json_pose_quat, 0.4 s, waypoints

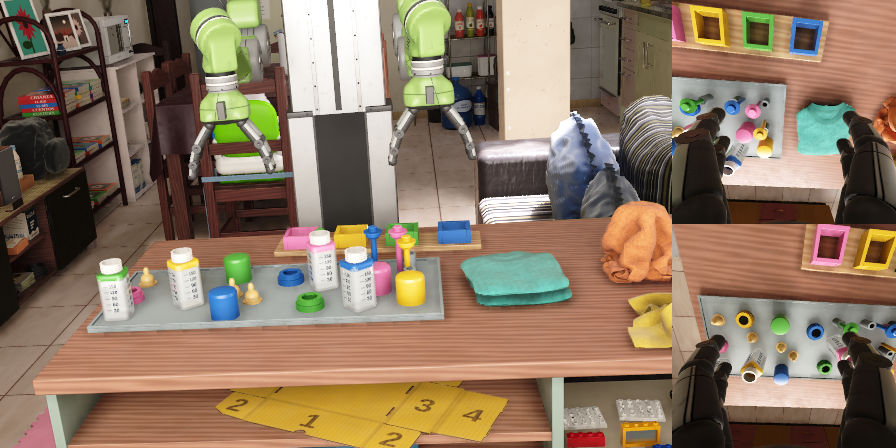R 541 -188 230, 0 0 -100, -2 100 0, 126, tips 18 -74 147, 18 74 147, -18 74 147, -18 -74 147. L 542 192 230, -1 0 -100, 2 100 0, 126, tips 18 74 147, 18 -74 147, -18 -74 147, -18 74 147. Base. Camera 2099 88 594, -95 -5 -30, -3 100 -8
{"right": {"position": [0.541, -0.188, 0.230], "rotation": [0.000, 0.009, -1.000, 0.000], "gripper": 0.126, "thumb": [0.018, -0.074, 0.147], "index": [0.018, 0.074, 0.147], "middle": [-0.018, 0.074, 0.147], "ring": [-0.018, -0.074, 0.147]}, "left": {"position": [0.542, 0.192, 0.230], "rotation": [0.003, -0.008, -1.000, -0.001], "gripper": 0.126, "thumb": [0.018, 0.074, 0.147], "index": [0.018, -0.074, 0.147], "middle": [-0.018, -0.074, 0.147], "ring": [-0.018, 0.074, 0.147]}, "base": [0.000, 0.000, 0.000]}

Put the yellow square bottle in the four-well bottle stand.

{"right": {"position": [0.592, -0.222, 0.215], "rotation": [0.001, -0.001, -1.000, 0.000], "gripper": 0.106, "thumb": [0.018, -0.060, 0.147], "index": [0.018, 0.060, 0.147], "middle": [-0.018, 0.060, 0.147], "ring": [-0.018, -0.060, 0.147]}, "left": {"position": [0.540, 0.193, 0.230], "rotation": [0.003, -0.008, -1.000, 0.000]}}
